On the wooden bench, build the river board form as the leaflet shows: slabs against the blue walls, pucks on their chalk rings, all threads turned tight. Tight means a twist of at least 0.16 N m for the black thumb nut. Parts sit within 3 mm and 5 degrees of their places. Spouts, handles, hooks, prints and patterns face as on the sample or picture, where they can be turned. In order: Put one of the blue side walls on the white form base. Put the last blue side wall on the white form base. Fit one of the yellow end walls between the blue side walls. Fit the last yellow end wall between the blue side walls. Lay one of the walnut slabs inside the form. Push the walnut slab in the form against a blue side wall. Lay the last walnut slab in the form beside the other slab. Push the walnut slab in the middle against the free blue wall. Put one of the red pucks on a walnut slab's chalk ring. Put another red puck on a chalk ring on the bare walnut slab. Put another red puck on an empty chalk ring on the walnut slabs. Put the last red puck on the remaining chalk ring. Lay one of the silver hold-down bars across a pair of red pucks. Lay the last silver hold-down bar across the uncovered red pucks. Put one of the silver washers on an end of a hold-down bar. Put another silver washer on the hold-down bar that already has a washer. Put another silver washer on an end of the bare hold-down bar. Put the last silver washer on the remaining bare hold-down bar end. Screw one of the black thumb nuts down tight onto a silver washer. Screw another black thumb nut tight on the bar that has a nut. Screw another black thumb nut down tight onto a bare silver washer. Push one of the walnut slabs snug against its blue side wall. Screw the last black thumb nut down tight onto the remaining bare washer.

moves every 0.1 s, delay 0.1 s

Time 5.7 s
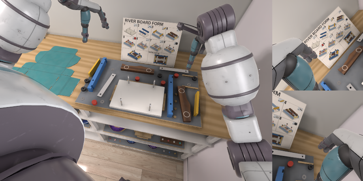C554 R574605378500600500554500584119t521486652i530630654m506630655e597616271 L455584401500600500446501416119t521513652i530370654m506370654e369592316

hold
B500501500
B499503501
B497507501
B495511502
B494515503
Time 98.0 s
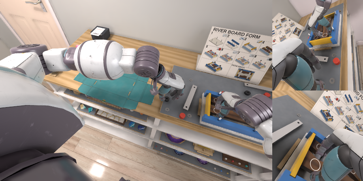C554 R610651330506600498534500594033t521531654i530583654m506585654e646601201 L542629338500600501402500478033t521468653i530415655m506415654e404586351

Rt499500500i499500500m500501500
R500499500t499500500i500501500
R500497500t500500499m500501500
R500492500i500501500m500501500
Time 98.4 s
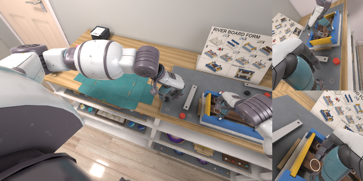C554 R610651330506600498534500594037t521529654i530585654m506586654e646601201 L542629338500600501402500478033t521468653i530415655m506415654e404586351

R500490500t500498500i500502500m500503500
R500489500t500497500
R500492500t500498500m500501500
Ri500501500
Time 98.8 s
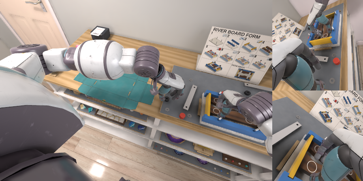C554 R610647330506600498534500594041t521527654i530586654m506589654e647600202 L542629338500600501402500478033t521468653i530415655m506415654e404586351

Rt500501500i500501500
hold
Ri500501500
R501500500t500502500i500499500m500499500
R507499501503500500500t500505500i500496500m500496500
R514497502506500499500t500508500i500492500m500492500
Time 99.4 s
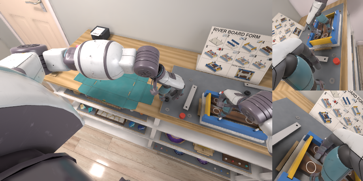C554 R610646330506600498534500594040t521528653i530588654m506588654e647600202 L542629338500600501402500478033t521468653i530415655m506415654e404586351

R522497503509499498500t500511500i500490500m500490500
R527497505512499498500t500505500i500495500m500495500
R531498505513499498500t500504500i500495500m500495500
R530499505513499498500t501504499m500499500
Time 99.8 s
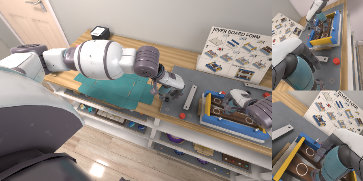C554 R618645332508599509533489594021t521538654i530578655m506579654e648598195 L542629338500600501402500478033t521468653i530415655m506415654e404586351

R527501504512499498500t500501500i500499500
R523502504510499499500t500502500i500499500m500499500
R514504502507500499500t501509498i500494498m500496499e500498489
R506507501t500501500i500499500m499500500e499500495
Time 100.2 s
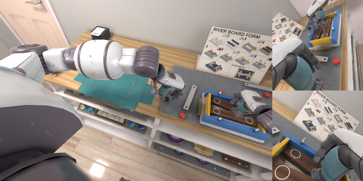C554 R629645335509596525532474591017t521540653i530576655m506577654e648597186 L542629338500600501402500478033t521468653i530415655m506415654e403586351

R501508500i500501500m499500500e498503499
R500506500i500503501
R499504498 L500500500
R498503496
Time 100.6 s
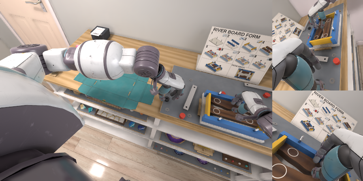C554 R631647335510596528532471590014t522542653i530575654m505576654e648597185 L542629338500600501402500478033t521468653i530415655m506415654e404586351

R496503492t500498500
R495503489t500496501
R494503488
R495502488t500494501
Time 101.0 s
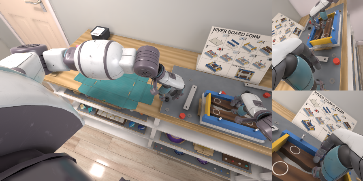C554 R630648332510596528532470590012t522544652i530576655m505576654e648597183 L542629338500600501402500478033t521468653i530415655m506415654e404586351

R496502490t500493501
R498501493t500494501
hold
hold
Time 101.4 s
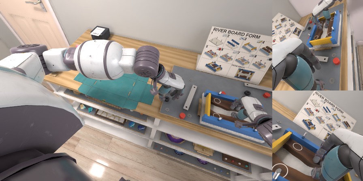C554 R628648329510596528532470590015t522541653i530576655m505576654e647597179 L542629338500600501402500478033t521468653i530415655m506415654e404586351

Rt499495501
R499501499
Rt499495502
hold
R500498499t500493502i500501500 L501500499500501500500t500503500i500498500m500498500
R500491500 L503500499500504500500t500506500i500494500m500494500
R503481500500501500500 L506499498500508500500t500506500
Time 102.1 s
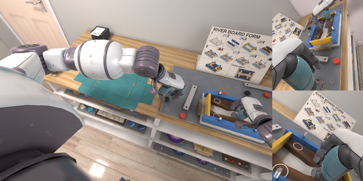C554 R628648328510596528532471590015t521541654i530576655m505576654e648596179 L542629338500600501402500478034t521469653i530415655m506415654e404586351

R510472500499503501500 L510499496500513500500
R521470499496506502500t500502499 L512500494500517500500t500502500
R534471499494510503500t500504499e512480508 L514501493500519500500
R545476498492513504500t500504499e511480510 L515502494500519500500
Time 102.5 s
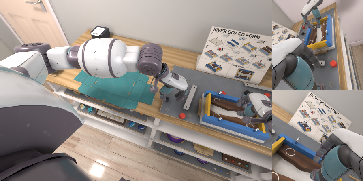C554 R632638328510596525536473589021t521535655i530576655m505576654e650592180 L546628336500600501400500495045t521474653i530409655m506409654e407586353

R552482497491516504500e509484511 L515504494499519500500
R554487496491516505500e507488513 L515506493499519500500
R554494495491517506500e506492514 L514509493499520500500
R552497496492516506500 L515510494500520500500
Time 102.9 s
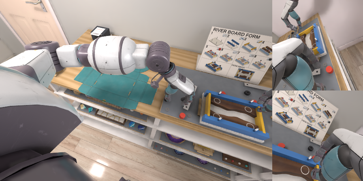C554 R651631327508599512555485582017t521539654i530576655m505576654e654586184 L552630334500600501402500521045t521475653i530409655m506409654e415586356

R545498497493514505500 L515511494500519500500
R536500497495511504500 L515513493499519500500
R526500498497508502500 L514514493499520500500
R516500499498505501500 L513516494500519500500
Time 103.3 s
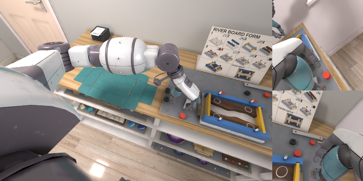C554 R669630324501600502571498571017t521539654i530576655m505576654e655584189 L558634331500600501412500547045t521475653i530409655m506409654e424589358

R507499500 L513517494500517500500
R502500499 L511519495500515500500
L509521496500512500500
L506520497500509500500
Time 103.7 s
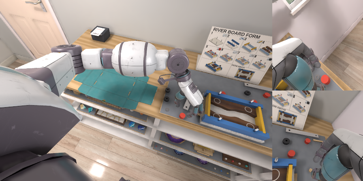C554 R674630324500600500574500568017t521539654i530576655m505576654e655584191 L563641329500600500426500568045t521475653i530409655m506409654e434592359

L504518498500505500500
L501513499
L500507500
L499502500
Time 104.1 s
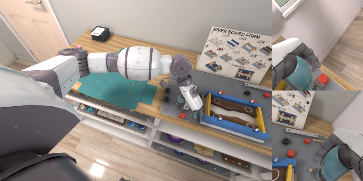C554 R674630324500600500574500568017t521539654i530576655m505576654e655584191 L565649328500600500432500574045t521475653i530409655m506409654e438596358

hold
hold
L501507500t500498500i500501500m500501500e501499500
L501514500t500495500i500505500m500505500
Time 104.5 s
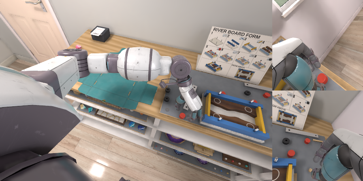C554 R674630324500600500574500568017t521539654i530576655m505576654e655584191 L564649328501600500432500574045t521475653i530409655m506409654e438596358

L501517500t500495500
L500515500t500495500i500506500m500505500
L500508500t500496500i500506500m500505500
L500503499t500496500i500506500m500505500
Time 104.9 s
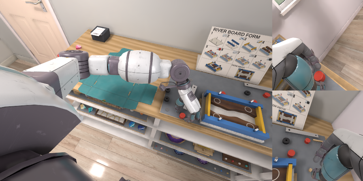C554 R674630324500600500574500568017t521539654i530576655m505576654e655584191 L565655328500600500432500574035t521470653i530414655m506414654e438597357

Lt500496500i500506500m500505500
Lt500496500i500506500m500505500
Lt500496500i500506500m500505500
Lt500501500i500501500m500505500
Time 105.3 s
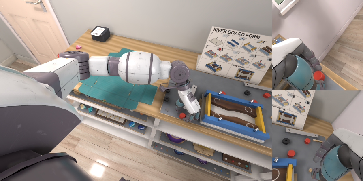C554 R674630324500600500574500568017t521539654i530576655m505576654e655584191 L565656328501600500432500574025t521466653i530421655m506420655e438598357

Lm500505500
Lm500505500
Lt500495499i500505499m500500499
Lt501488498i500508498m500501499
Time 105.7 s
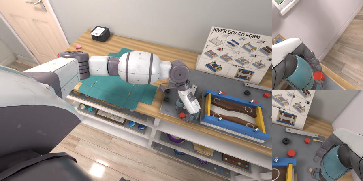C554 R674630324500600500574500568017t521539654i530576655m505576654e655584191 L565656328501600500432500574023t521467654i530422655m506426655e438598357

Lt501485496i499510497m500502498
Lt501486497
L500499500m500504498
L500494500m500504499
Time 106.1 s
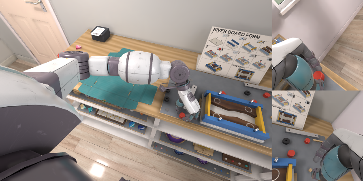C554 R674630324500600500574500568017t521539654i530576655m505576654e655584191 L565656328501600500432500574020t521465653i530423655m506425654e438598357

L501486501
L508476503
L517469506500499501500
L530466511500498500500t502486497i500510497
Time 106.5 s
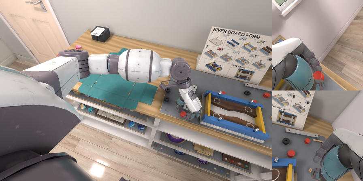C554 R674630324500600500574500568017t521539654i530576655m505576654e655584191 L566651329501600500432500574020t521465653i529423655m506426654e439596358

L539468515500497500500
L547472517500496500500t502485496i500511497
L549476518500496500500e547488507
L550481519500496500500t502484496i500512496m501504498
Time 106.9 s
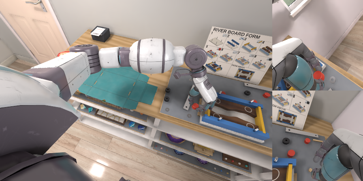C554 R674630324500600500574500568017t521539654i530576655m505576654e655584191 L580638334500600500429500571020t521465653i530423655m505426654e453592361

L551485519501496500500t502483496i499513496m501505498
L550490518501496500500
L547495517501496499500t502483495m500505498
L539499515500497499500
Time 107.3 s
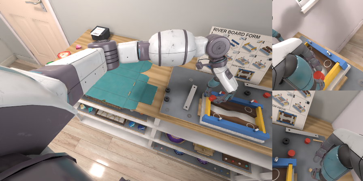C554 R674630324500600500574500568017t521539654i530576655m505576654e655584191 L600631342499600500426500567020t521464653i530423655m506426654e473588362

L530501512501498499500
L518503508501498499500
L509506504
L503514501
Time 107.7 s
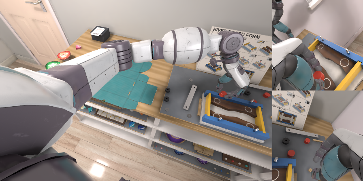C554 R674630324500600500574500568017t521539654i530576655m505576654e655584191 L613631347500600500424500564019t521464653i530423655m506426654e484587360

L501522500e500506497
L500524500
L500517501
L500509500
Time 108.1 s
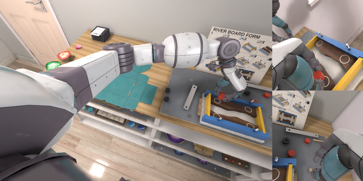C554 R674630324500600500574500568017t521539654i530576655m505576654e655584191 L614638347500600500423500564019t521464653i530423655m506426654e485589359

hold
hold
hold
hold
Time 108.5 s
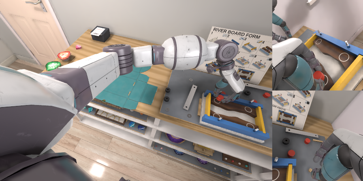C554 R674630324500600500574500568017t521539654i530576655m505576654e655584191 L614641347500600500423500564019t521464653i530423655m506426654e485590358

L500504501499500500500
L499507501
L499510501499500500500
L500510500
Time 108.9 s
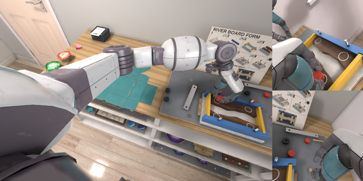C554 R674630324500600500574500568017t521539654i530576655m505576654e655584191 L614643347500600499423501564019t521464653i530423655m506426654e485591358

L500509500
L500507500
hold
hold
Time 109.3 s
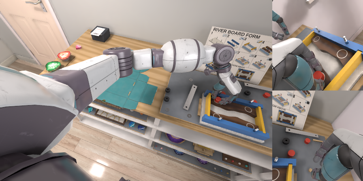C554 R674630324500600500574500568017t521539654i530576655m505576654e655584191 L614646348500600499423501564019t521464653i530423655m506426654e485593357

hold
Lt501491498i500507498m500502499
L500500500500499500500t500501500i500501500m500501500
Li500499500m500499500
L500500500500500500500
Lt500500499i500499500m500498500
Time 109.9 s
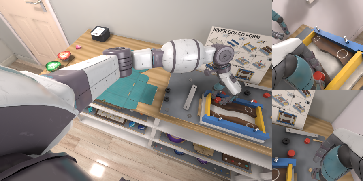C554 R674630324500600500574500568017t521539654i530576655m505576654e655584191 L614646348501600499423501563023t521467653i530422655m506425655e485593357

L500499500t500501500i500499500
L500494500t500504500i500495500m500494500
L500486500t500506500i500491499m500491500
L500475500t501504500i500494499
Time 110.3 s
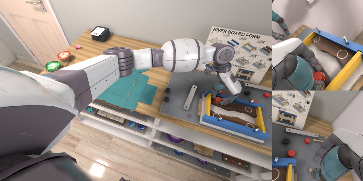C554 R674630324500600500574500568017t521539654i530576655m505576654e655584191 L614645347500600499423501564029t521469653i530419655m506421654e485593357

L501469500500499500500t501500500m500496500
L502472502500498500500t500498500
L506480505500496501500i500501500
L514490513500491501500e508490503
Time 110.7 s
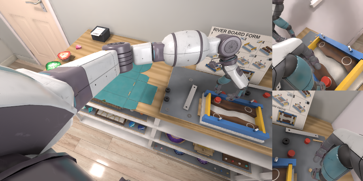C554 R674630324500600500574500568017t521539654i530576655m505576654e655584191 L614634348501600499422501562035t521470653i530414654m506415655e485589359

L522496520500487500500t500499500e512491501
L527501525500483500500
L529503526501482500500
L525513523501484500500
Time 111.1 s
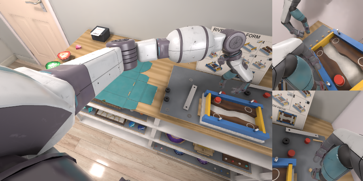C554 R674630324500600500574500568017t521539654i530576655m505576654e655584191 L623632356500600499411500546034t521469653i530415654m506415654e490585359

L520525519501487499500
L513535512501491499500
L508536507501495499500
L503529503
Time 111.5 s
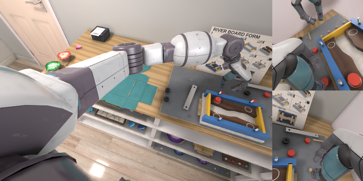C554 R674630324500600500574500568017t521539654i530576655m505576654e655584191 L630642363500600499405500531034t521469653i530415654m506415654e496587356

L501520502501499500500
L500510500e499501499
L500504499
hold
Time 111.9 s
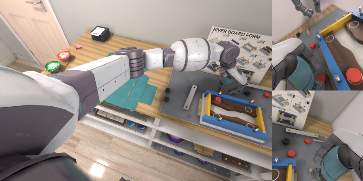C554 R674630324500600500574500568017t521539654i530576655m505576654e655584191 L631649364500600500405500530034t521469653i530415654m506415654e497591354

hold
hold
L500507501500500499500t500501500i500499500m500499500
L499514501
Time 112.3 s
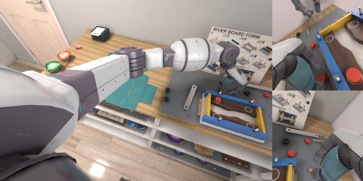C554 R674630324500600500574500568017t521539654i530576655m505576654e655584191 L631649364500600500405500530034t521469653i530415654m506415654e497590354

L499518500
L500514500
L500508500
R500500500
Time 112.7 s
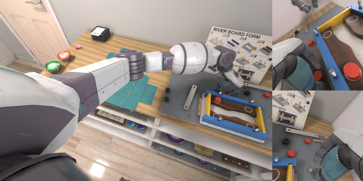C554 R674630324500600500574500568017t521539654i530576655m505576654e655584191 L631655364501600500405501530036t521470653i530414654m505414655e497593352

hold
hold
hold
Lt500497500i500503500m500504500
Lt500495500i500504500m500505500
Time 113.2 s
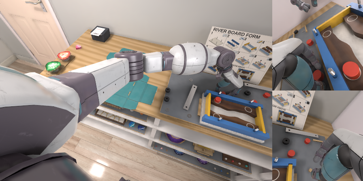C554 R674630324500600500574500568017t521539654i530576655m505576654e655584191 L631655364501600500405501530035t521470653i530414654m505414655e497594352

Li500504500m500505500
Lt500496500i500504500m500505500
Lt500497500i500504500m500505500
Lt500497500i500505500m500505500
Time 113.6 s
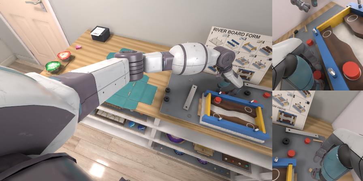C554 R674630324500600500574500568017t521539654i530576655m505576654e655584191 L631655364501600500405501530024t521465653i530419655m506421655e497594352

Lt500501500i500499500m500505500
Lt500499500i500501500m500501500
Lt501493498i500504499m500501499
Lt501487497i500508498m501502498
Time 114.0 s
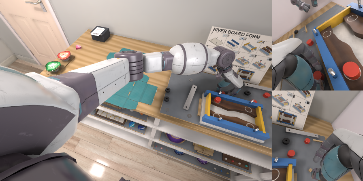C554 R674630324500600500574500568017t521539654i530576655m505576654e655584191 L631655364501600500405501530023t521465653i530420655m505424655e497594352

Lt501489497i500506498
Lt501489498i500507498m500504499
Lm500504499
Lt501489497
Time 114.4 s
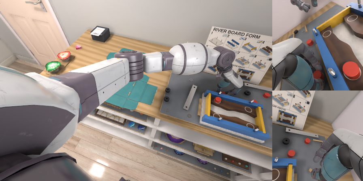C554 R674630324500600500574500568017t521539654i530576655m505576654e655584191 L631655364501600500405501530020t522463653i530421654m506423655e496594352

Li499508498
L500499500t501488497m500504498
L501494500
L501487500
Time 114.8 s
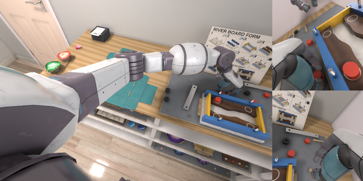C554 R674630324500600500574500568017t521539654i530576655m505576654e655584191 L631655364501600500405501530020t522463653i530421655m506424654e496594352

L500475500i500509497
L499467500t501487496
L499460499e497481511
L498459498500499500500e496480512
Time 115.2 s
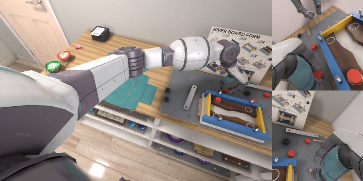C554 R674630324500600500574500568017t521539654i530576655m505576654e655584191 L631645364501600500405501530020t521463653i530422654m505424654e496590354

L493465489500497500500
L487475479500495500500t501486496m501505498
L478487467500493500500t501485496i499510497
L473493459500491500500
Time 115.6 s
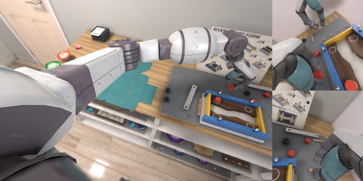C554 R674630324500600500574500568017t521539654i530576655m505576654e655584191 L627632358501600501403501525020t521463653i530422654m506424654e491585359

L469499453499490501500
L469499453499489501500e471510503
L470500455499490500500e475509501
L473500458500491500500
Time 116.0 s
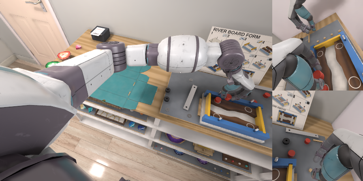C554 R674630324500600500574500568017t521539654i530576655m505576654e655584191 L615631339501600501401501511020t521463653i530422654m506424654e479589360

L478500465499492500500
L482501472499494501500
L489503483499496501500
L494505490500498501500
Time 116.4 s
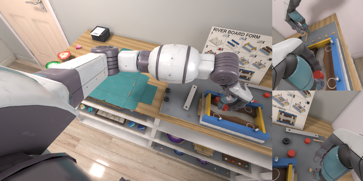C554 R674630324500600500574500568017t521539654i530576655m505576654e655584191 L606631326501600501400501501020t521463653i530422654m506424654e472593360

L498514497
L500522499
L500524500
L500518500
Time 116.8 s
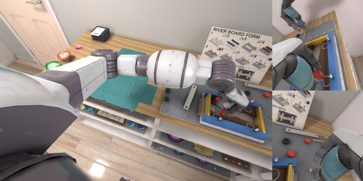C554 R674630324500600500574500568017t521539654i530576655m505576654e655584191 L606638325500600501400500499020t521463653i530422654m506424654e470596358

L500509500
hold
hold
hold
L500503500499500499500
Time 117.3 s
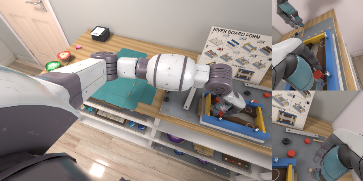C554 R674630324500600500574500568017t521539654i530576655m505576654e655584191 L606641325500600501400500500020t521463653i530422654m506424654e470598357

L500506501498500499500
L499510501
L500510501
L500510500
